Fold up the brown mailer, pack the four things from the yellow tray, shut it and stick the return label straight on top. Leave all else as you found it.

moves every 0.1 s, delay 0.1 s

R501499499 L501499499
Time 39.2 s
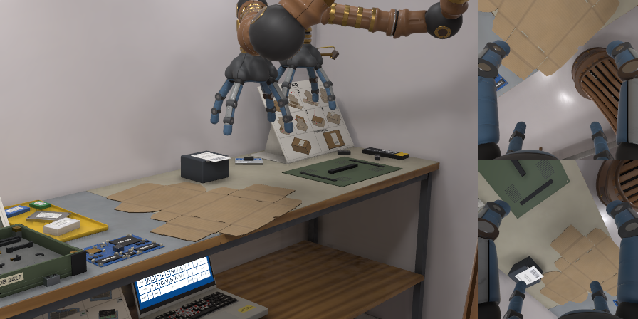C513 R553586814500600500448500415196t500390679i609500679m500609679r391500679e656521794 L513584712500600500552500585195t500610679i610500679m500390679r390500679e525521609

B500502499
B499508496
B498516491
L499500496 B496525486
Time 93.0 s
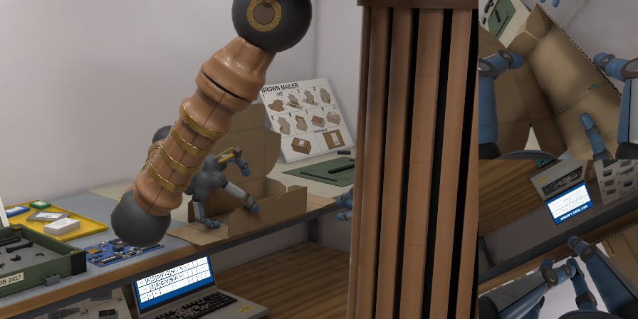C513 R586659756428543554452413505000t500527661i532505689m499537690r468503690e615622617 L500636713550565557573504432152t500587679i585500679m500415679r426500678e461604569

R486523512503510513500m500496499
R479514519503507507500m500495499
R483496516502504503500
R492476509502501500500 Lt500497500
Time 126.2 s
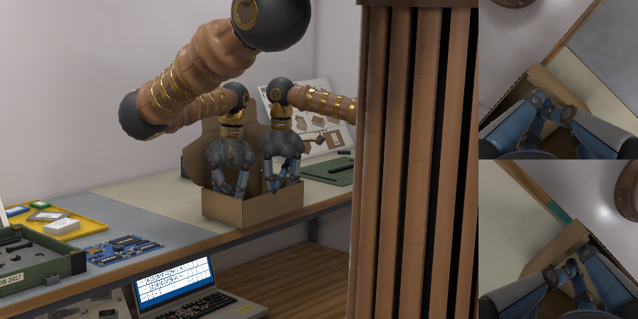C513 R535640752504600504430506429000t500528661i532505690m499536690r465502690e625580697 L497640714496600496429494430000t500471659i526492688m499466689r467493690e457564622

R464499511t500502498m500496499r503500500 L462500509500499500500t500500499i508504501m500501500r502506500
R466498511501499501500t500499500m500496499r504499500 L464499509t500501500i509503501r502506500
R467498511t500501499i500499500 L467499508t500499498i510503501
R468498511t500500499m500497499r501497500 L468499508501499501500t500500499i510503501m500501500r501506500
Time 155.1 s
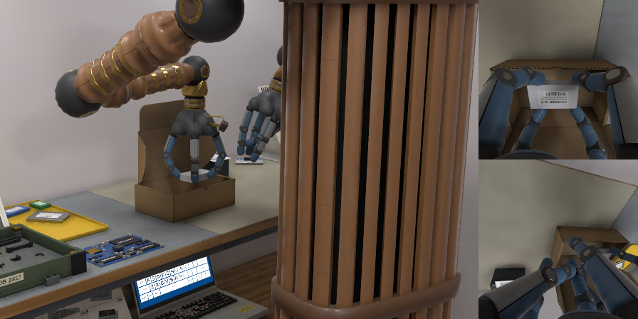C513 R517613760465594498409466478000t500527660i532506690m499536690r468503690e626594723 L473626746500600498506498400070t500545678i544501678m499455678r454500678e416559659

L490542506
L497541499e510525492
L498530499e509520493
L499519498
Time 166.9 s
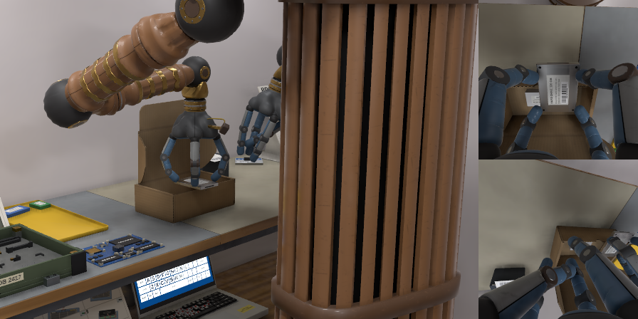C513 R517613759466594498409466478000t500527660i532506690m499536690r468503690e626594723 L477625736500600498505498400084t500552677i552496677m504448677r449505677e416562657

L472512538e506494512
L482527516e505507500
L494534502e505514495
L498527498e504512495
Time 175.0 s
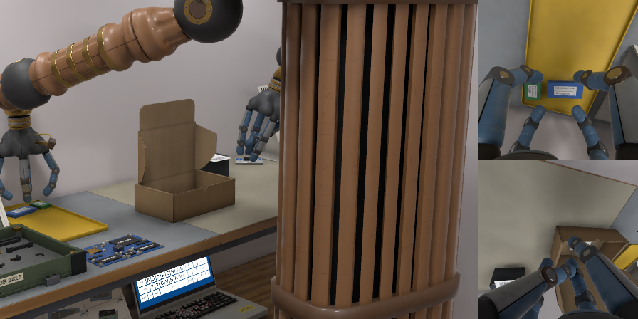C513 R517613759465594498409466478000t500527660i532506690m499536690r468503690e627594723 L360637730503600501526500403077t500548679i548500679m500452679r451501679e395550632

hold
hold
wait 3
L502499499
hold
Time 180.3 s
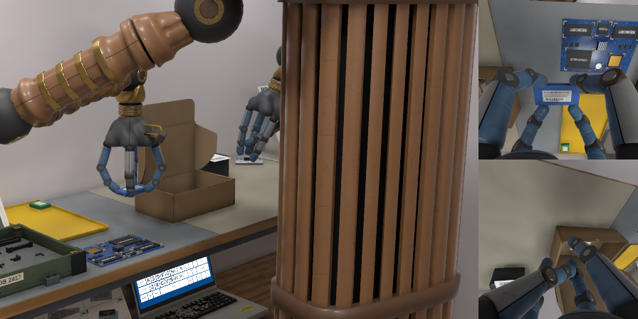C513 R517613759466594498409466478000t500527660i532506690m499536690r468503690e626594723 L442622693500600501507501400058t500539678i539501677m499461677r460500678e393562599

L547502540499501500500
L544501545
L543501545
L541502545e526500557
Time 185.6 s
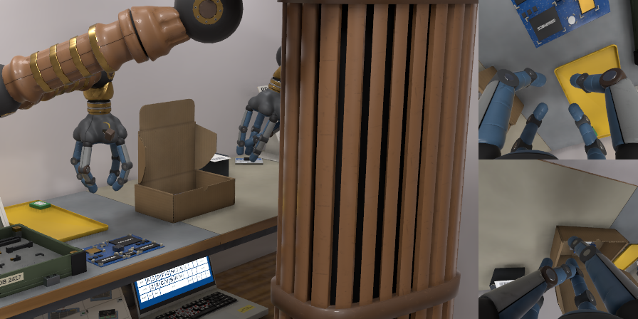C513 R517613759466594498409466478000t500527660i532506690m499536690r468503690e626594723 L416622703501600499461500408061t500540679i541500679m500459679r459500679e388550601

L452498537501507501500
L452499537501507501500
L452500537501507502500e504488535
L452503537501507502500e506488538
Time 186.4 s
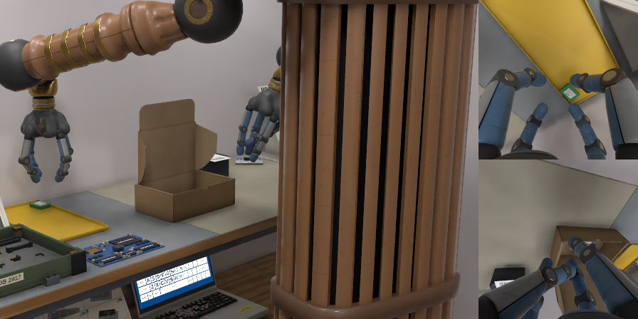C513 R517613759466594498409466478000t500527660i532506690m499536690r468503690e626594723 L372627737502600499441500419061t500540679i541500679m500459679r459500679e393541636

L473515520502505503500e518502537
L486508511
L497502503501500502500
Lr494499501
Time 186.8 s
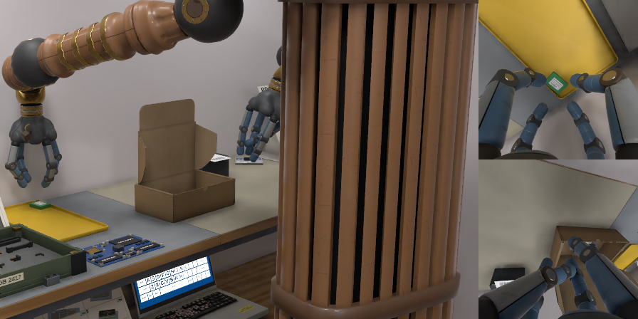C513 R517613759465594498409466478000t500527660i532506690m499536690r468503690e626594723 L364631742500600500438500422061t500541679i541500679m500459679r464500678e397541644

Lr493499502
L501500499i499500500r492499502
L506502494r492499502
L508505489499497500500r492499501
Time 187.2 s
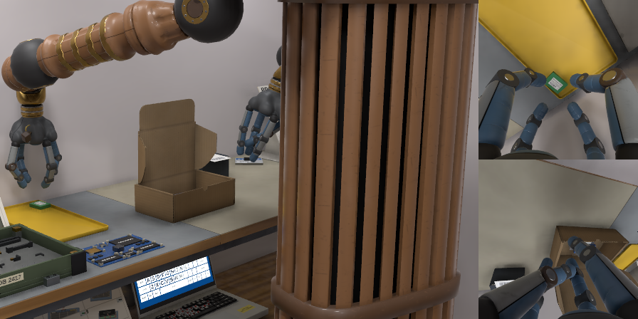C513 R517613759465594498409466478000t500527660i532506690m499536690r468503690e626594723 L365632742500600501438500422061t500540679i540500679m500459679r461500679e397541643

L503509489499486500500r498500500
L497512490500476500500r502500499
L495513492500472499500
L497513494500472499500e505507504
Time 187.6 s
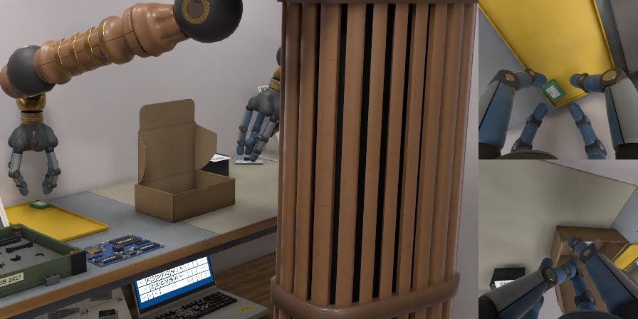C513 R517613759465594498409466478000t500527660i532506690m499536690r468503690e627594723 L365636738500600500459500409061t500540679i540500679m500459679r458500679e396544640

L501512496500473500500r502500500e505507504
L503512496500475501500e505508504
L504512498500482501500
L503511499500490500500
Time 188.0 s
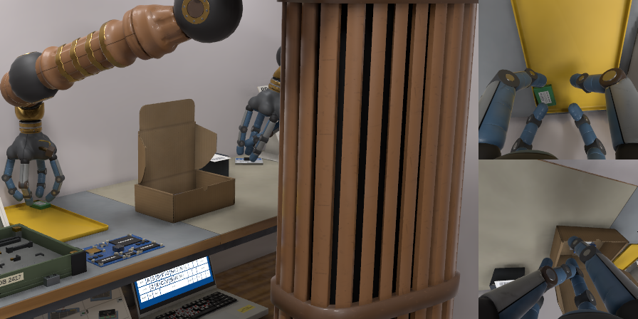C513 R517613759466594498409466478000t500527660i532506690m499536690r468503690e626594723 L365642736500600500498500400061t500540679i540500679m500459679r460500679e397548639

L503511499
L502509499
L501505498
L501504495
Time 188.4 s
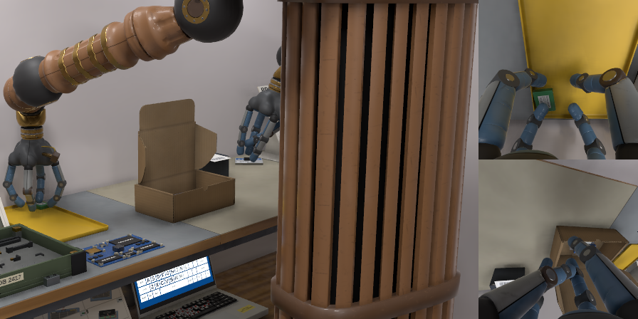C513 R517613759465594498409466478000t500527660i532506690m499536690r468503690e627594723 L365646737500600501503501400060t500540679i540500679m500461678r460500679e399550640

L500504489
L499504483499500500500
L499504479m500499501
L499504479m500499501
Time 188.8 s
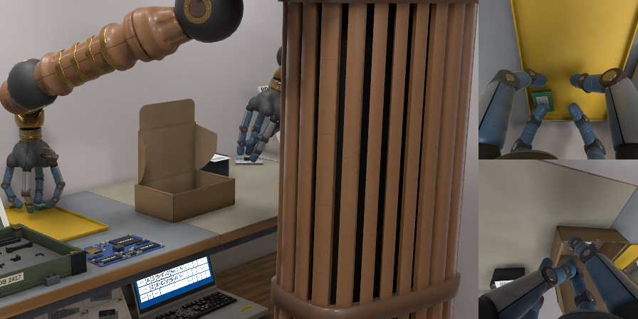C513 R517613759465594498409466478000t500527660i532506690m499536690r468503690e626594723 L365646731500600501503501400061t500540679i540500679m500460678r460500679e396552633

L499504479
L500504479e496501488
L500504479m499500501
L499503482
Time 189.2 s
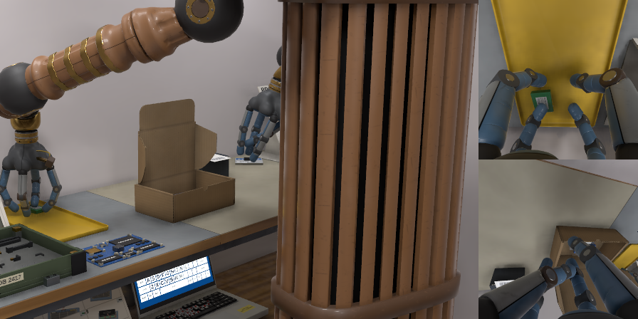C513 R517613759465594498409466478000t500527660i532506690m499536690r468503690e626594723 L364646724499600502504502400062t500540679i540500679m501459678r460500679e393553624

L500503488
L500501495
L501492498
L501484502498504500500m499500502
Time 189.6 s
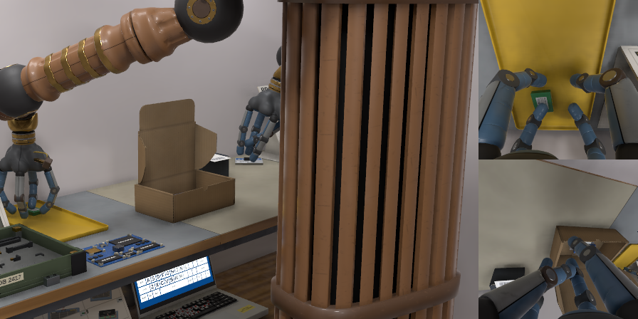C513 R517613759466594498409466478000t500527660i532506690m499536690r468503690e626594723 L364645721500600501504501400062t500540679i540500679m500459679r460500679e392552622

L501483508499514500500m500501500
L501486513500524500500e501487519
L501489515500528500500e502487521
L500489514500528501500e503490522
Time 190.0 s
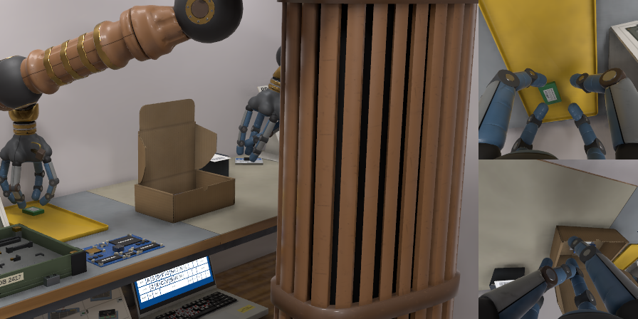C513 R517613759466594498409466478000t500527660i532506690m499536690r468503690e626594723 L364640725500600500478500402061t500540679i540500679m500460679r460500679e392549625

L502490514500527500500e504490521
L500490512500523500500e505492518
L501493507500513500500
L501497501500504501500
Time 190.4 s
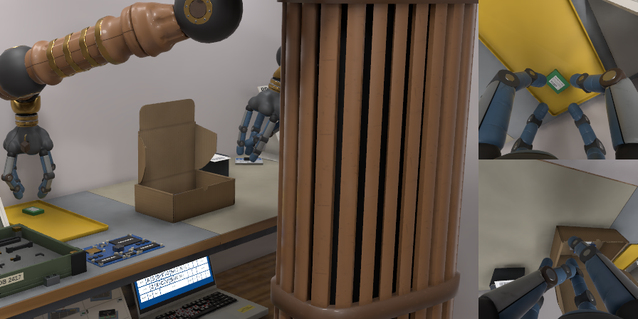C513 R517613759466594498409466478000t500527660i532506690m499536690r468503690e626594723 L364636731500600500444500417061t500540679i540500679m500460679r460500679e393544632

hold
hold
hold
hold
L502500500
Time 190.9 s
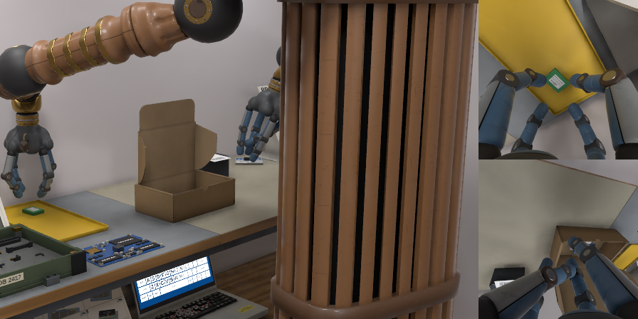C513 R517613759466594498409466478000t500527660i532506690m499536690r468503690e626594723 L364636731499600500443500418061t500540679i540500679m500460679r460500679e393544633

hold
hold
hold
L502513499
L502527499
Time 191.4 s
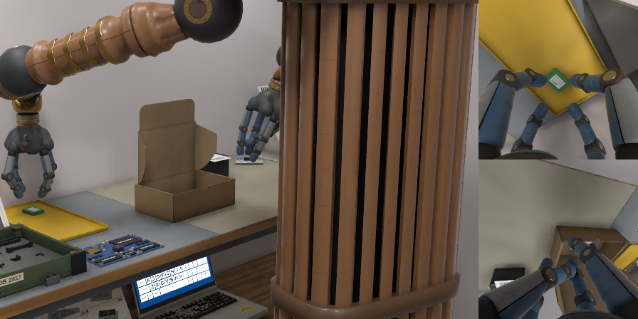C513 R517613759466594498409466478000t500527660i532506690m499536690r468503690e626594723 L364636732499600500443500418061t500540679i540500679m500460679r460500679e393544633

L502528500
L500520499
L501514499
L501510499
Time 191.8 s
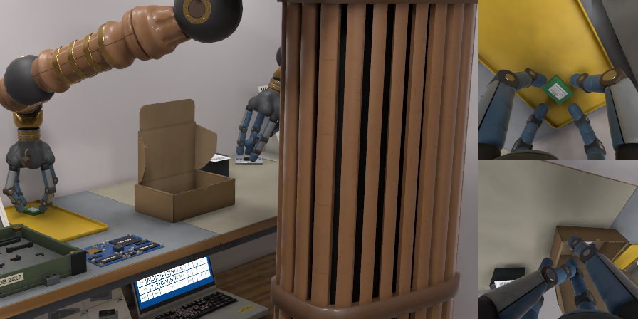C513 R517613759466594498409466478000t500527660i532506690m499536690r468503690e626594723 L364647732500600500443500418061t500540679i540500679m500460679r460500679e396550635

Lm500499500
L501505498500499500500t500495500i495500500m500505500r505500500
Lt500490500i489500500m500511500r511500500
Lt500489500i489500500m500511500r512500500
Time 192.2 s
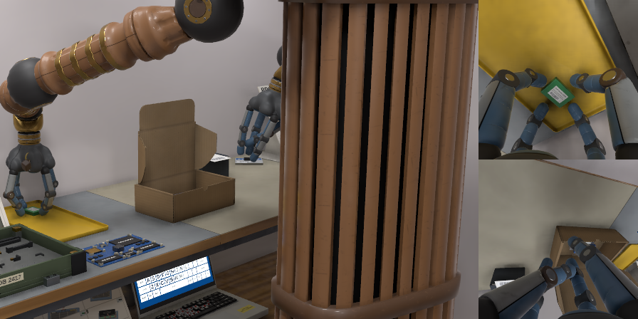C513 R517613759465594498409466478000t500527660i532506690m499536690r468503690e626594723 L364649732500600500444500417059t500540679i539500678m500461679r461500679e397551636

Lt500489500i489500500m500512500r512500500
Lt500500499i498500499m500501499r503500499
Lt500499498i492500496m500504497r508500496
Lt500496496i487500493m500508494r513501492
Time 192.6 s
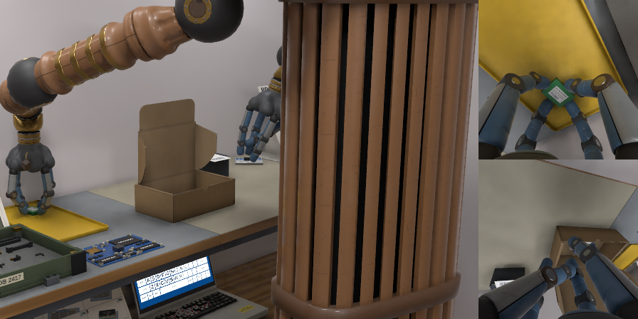C513 R517613759465594498409466478000t500527660i532506690m499536690r468503690e626594723 L364648732500600500444500417036t500529679i533500680m500473679r468500680e397551636

Lt500494497i485500494m500509495r514500493
Li486500494
Lt500496498
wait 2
L501502498
L501499498e500497504
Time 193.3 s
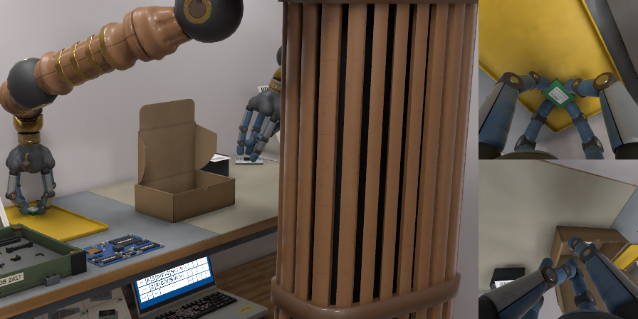C513 R517613759465594498409466478000t500527660i532506690m499536690r468503690e626594723 L364649732500600500444500417034t500528676i532500678m500475676r468500678e397551636

L501493499
L501486499
L501477499
L501471498
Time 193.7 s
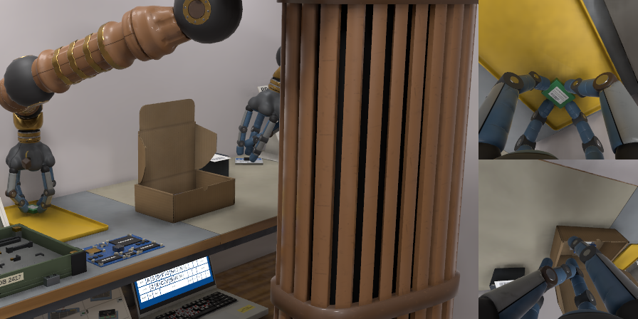C513 R517613759466594498409466478000t500527660i532506690m499536690r468503690e626594723 L364646732500600500444500417034t500528676i532500678m500475676r468500678e395549635

L501475499
L501488499
hold
hold
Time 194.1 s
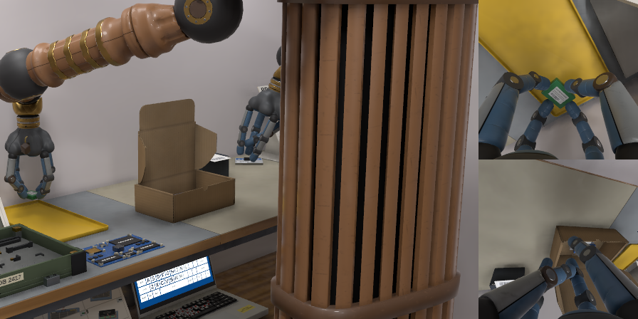C513 R517613759465594498409466478000t500527660i532506690m499536690r468503690e626594723 L364637732499600500444500417034t500528676i532500678m500475676r468500678e393545633

hold
L519478501500495500500e496490499
L538459501500490500500e492484492
L549460490500489500500m500506497e491491483
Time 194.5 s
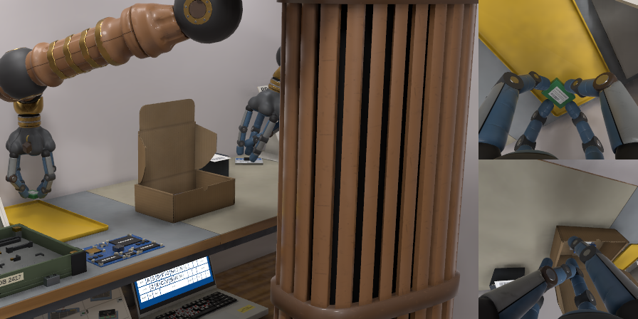C513 R517613759466594498409466478000t500527660i532506690m499536690r468503690e626594723 L367634732500600500446500416034t500528676i532500678m500475676r468500678e392544632

L554473477500488500500e491499476
L554487467499488499500e493506470
L552496461499488498500e495511468
L552500459499488498500e498515469
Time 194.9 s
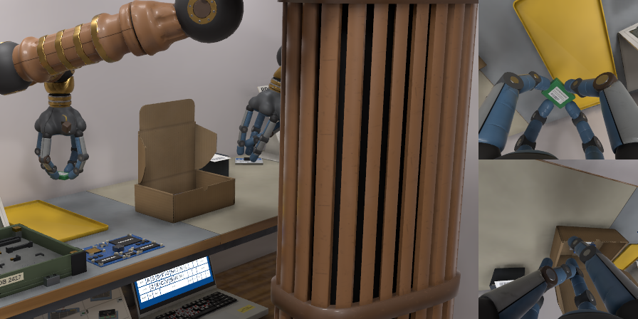C513 R517613759465594498409466478000t500527660i532506690m499536690r468503690e627594723 L390622724498600501462500407034t500528676i532500678m500475676r468500678e388542619

L552500458499488499500e500516471
L553501458499488499500e502518473
L553501458499488499500e503517476
L554501459499488498500e505517480
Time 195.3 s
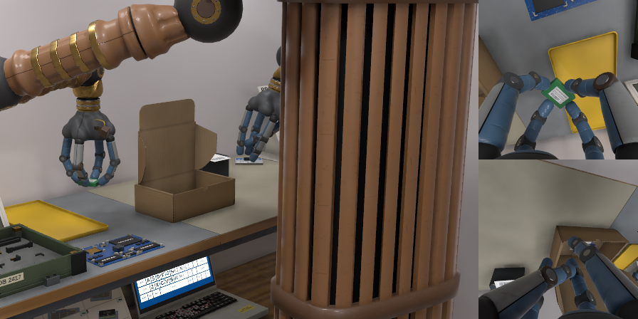C513 R517613759465594498409466478000t500527660i532506690m499536690r468503690e626594723 L415622705499600501482501402034t500528676i532500678m500475676r468500678e388550602

L554500463499488499500
L558501477499488499500
L561502495499489499500
L558502519499492499500e515517549
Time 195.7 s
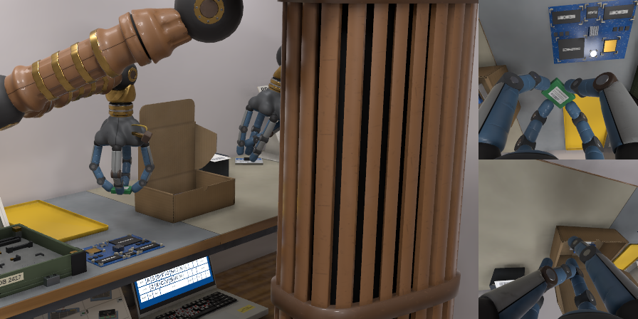C513 R517613759465594498409466478000t500527660i532506690m499536690r468503690e626594723 L436622693499600501498501400034t500528676i532500678m500475676r468500678e390557599

L552502537e517511563
L547502546499499500500e521507567
L544502548e525505564
L543502548i486500494e527502560
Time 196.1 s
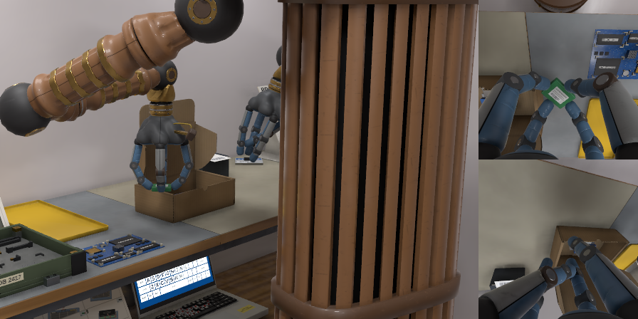C513 R517613760466594498409466478000t500527660i532506690m499536690r468503690e626594723 L459623706499600499506499400034t500528676i532500678m500475676r468500678e398562623

L542502549e529500557
L533502553e530497552
L518503557e528492546
L493503556e518488533
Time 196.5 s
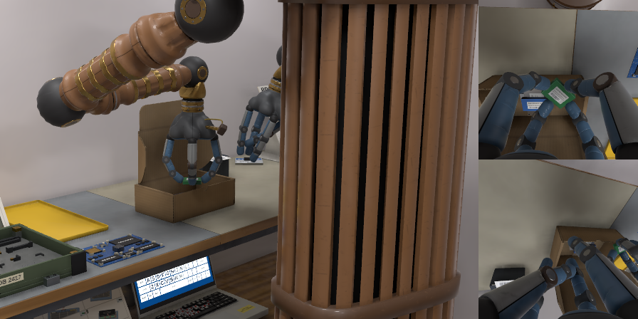C513 R517613759466594498409466478000t500527660i532506690m499536690r468503690e626594723 L476625729499600498506498400034t500528676i532500678m500475676r468500678e410562650

L473506549e510489520
L476516529e506499507
L489526510e504509497
L497524500e503511495
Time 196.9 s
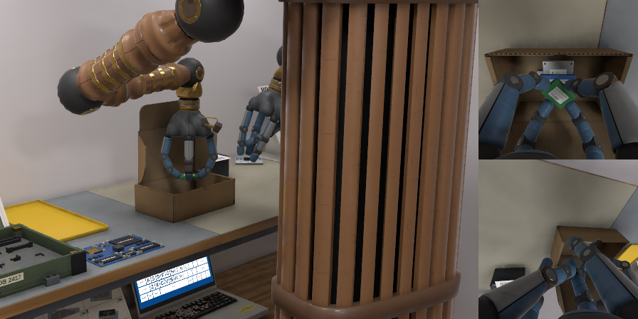C513 R517613760466594498409466478000t500527660i532506690m499536690r468503690e626594723 L470631750500600498506498400034t500528676i532500678m500475676r468500678e418560660

L498517498502500500500e502508496
L499511499
L499506499t500497499i489500496m500504498r510499496
L499502499t500499500i496500499m500501500r504500499
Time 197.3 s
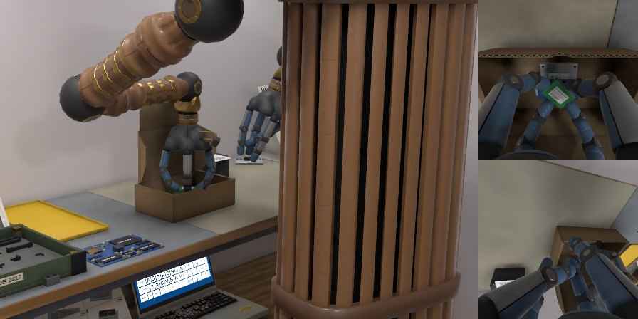C513 R517613759465594498409466478000t500527660i532506690m499536690r468503690e626594723 L470638750500600499506499400034t500528676i532500678m500475676r468500678e418562659

Lt500501500i501500500m500499500r499500500
Lt500501500m500499500r499500500
Lt500502500i502500500m500498500r498500500
Lt500503500i502500500m500498500r498500500
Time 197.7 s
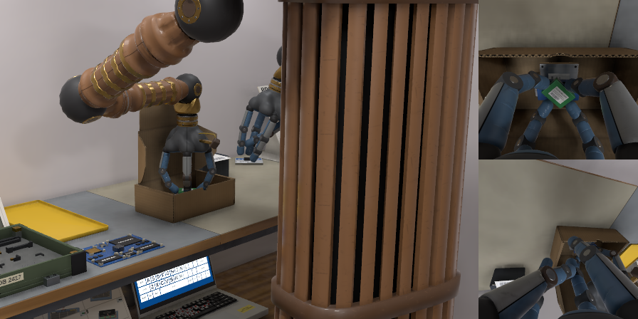C513 R517613759465594498409466478000t500527660i532506690m499536690r468503690e626594723 L470638750500600500506500400037t500529677i534500678m500473676r466500678e418562659

Lt500506500i505500499m500492500r495500499
Lt500507501i505500500m500490501r495500500
Lt500506502m500491502
Lt500504501m500494502
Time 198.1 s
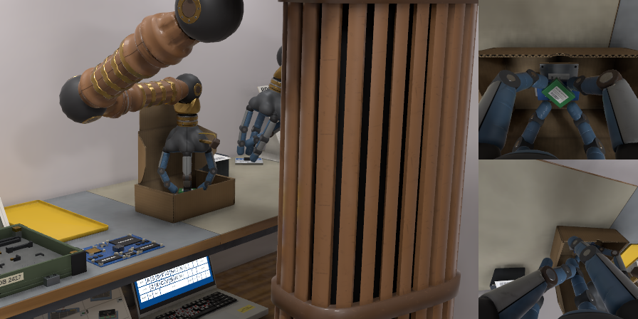C513 R517613759465594498409466478000t500527660i532506690m499536690r468503690e626594723 L470638750500600500506500400049t500535677i538500678m500467677r462500678e418562659

Lt500503501
Lm500498501
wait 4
L499500498
hold
L499499498r499500501
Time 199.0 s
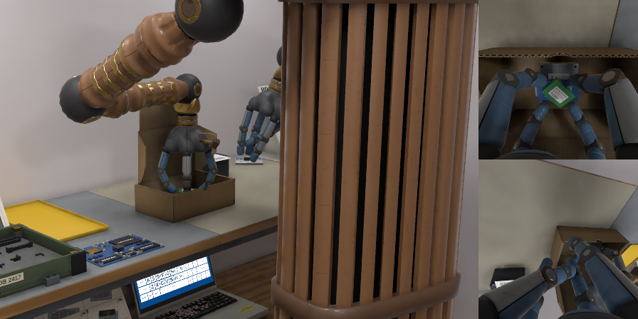C513 R517613759465594498409466478000t500527660i532506690m499536690r468503690e626594723 L469639750500600500506500400060t500540679i540500678m500460679r461500678e418562659

hold
hold
L500485499
L502471497
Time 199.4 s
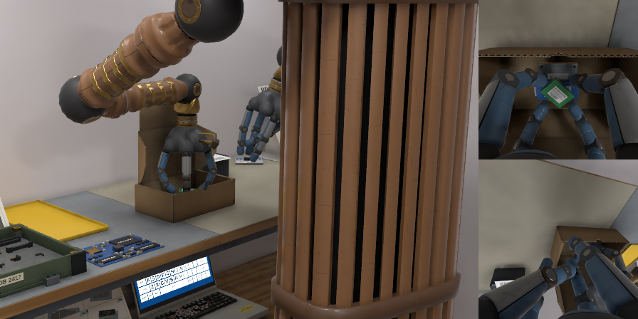C513 R517613759465594498409466478000t500527660i532506690m499536690r468503690e626594723 L469636749500600500506500400060t500540679i540500678m500460679r460500679e418562659

L515466484e494490501
L527470468e494496496
L521477454e489503484
L505484446e482506472
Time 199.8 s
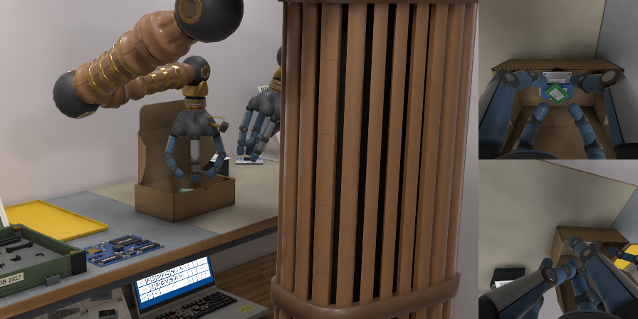C513 R517613760465594498409466478000t500527660i532506690m499536690r468503690e626594723 L477624741500600501506501400060t500540679i540500678m500460679r460500679e415559658

L484488445500501499500e474505460
L470489449501502499500e469500451
L465490454505505499500e460481445
L466491458510509498500e454460440
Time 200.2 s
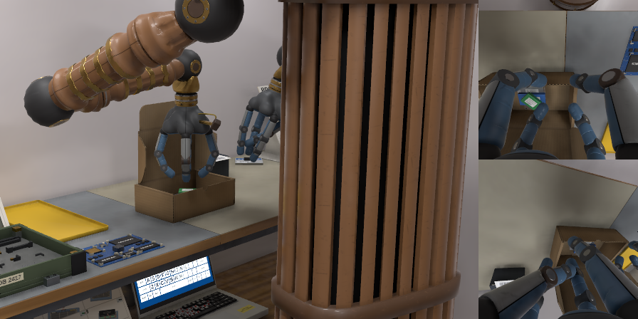C513 R517613759465594498409466478000t500527660i532506690m499536690r468503690e626594723 L469619718500600505503505400060t500540679i540500678m500460679r460500679e404561640

L464489460512511498500e454446434
L461487463513511498500e461440429
L458484470513511498500e474454424
L456482478513512497500e487474420
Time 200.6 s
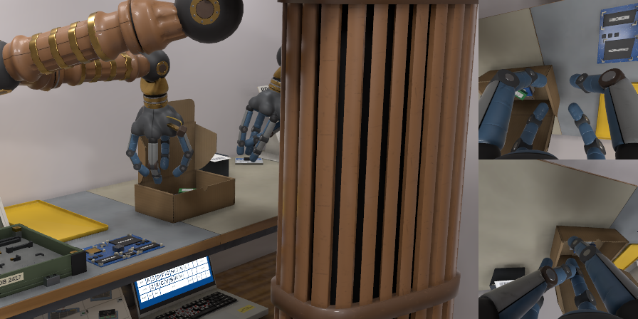C513 R517613759465594498409466478000t500527660i532506690m499536690r468503690e626594723 L454614703504597524487524404060t500540679i540500678m500460679r460500679e385540611

L454479488513512497500e497491423
L454478495513511498500e504499433
L469484499509507498500
L489494500
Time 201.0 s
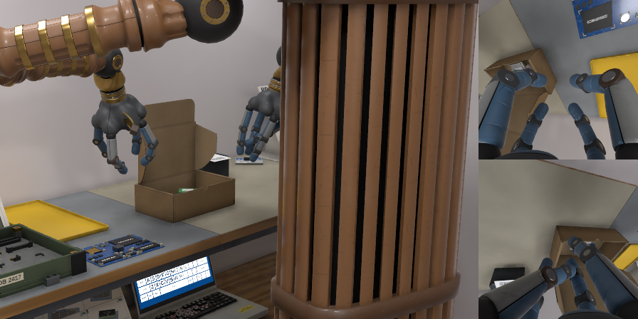C513 R517613759465594498409466478000t500527660i532506690m499536690r468503690e626594723 L435605699512591540473542413060t500540679i540500678m500460679r460500679e383533578

L499499501501500500500
hold
hold
L502499498t500493501i500499502m500500502r501500502
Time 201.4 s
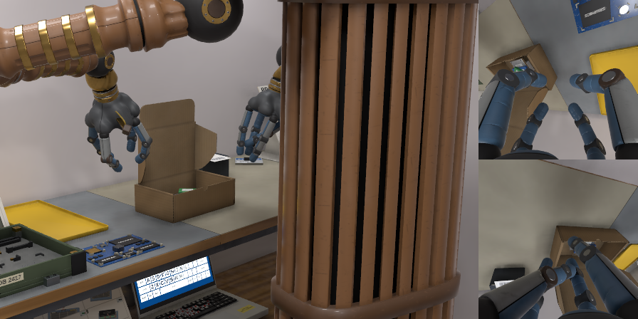C513 R517613759466594498409466478000t500527660i532506690m499536690r468503690e626594723 L433604699513590542472544415060t500540679i540500678m500460679r460500679e384533574

Lt500473500i496498505m500498507r505499505
Lt500449491i494496509m500506508r506498507
Lt500444482i492496508m499510507r502497509
Li493496505m499509504r506498504
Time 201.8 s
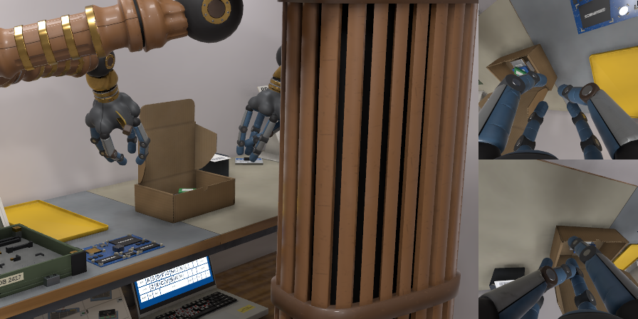C513 R517613759466594498409466478000t500527660i532506690m499536690r468503690e626594723 L433604699513590542473544415022t500502677i538497686m500460687r462498686e384533573

hold
Lt500493495m500503500r506499500
Lt500494495
R501499501500499500500 L500499500t500496496
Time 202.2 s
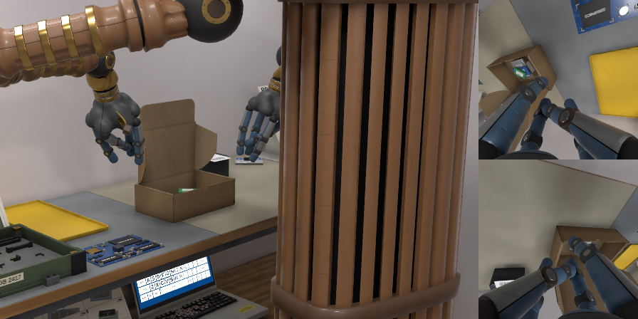C513 R517613759466594498409466478000t500527660i532506690m499536690r468503690e626594723 L433604699513590542473544414000t500474663i532494689m499466690r466496690e384533573

R500495521498494501500 L493499512501503500500t500497497
R497489547495489504500 L484498527502506499500t500496496
R490486557494486505500 L481498535502507499500t500498498
R481487553494486506500 L483498535502507499500e497499527
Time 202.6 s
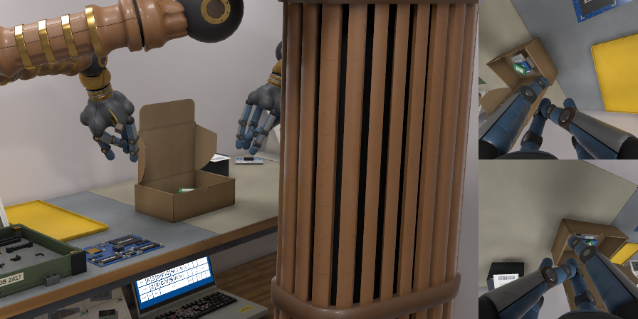C513 R515610772463593490413462469000t500527660i532506690m499536690r468503690e625588730 L429604707517589543468546417000t500474662i532494689m499465690r468496690e383533577

R471487547496488506500 L486496533504506499500t500498499e498500523
R463487542498490505500 L489495530506506498500t500495496e500505520
R458488535499491506500 L492495529507505497500t500498498e502511518
R456490529498492507500 L496496528507504497500t500497497
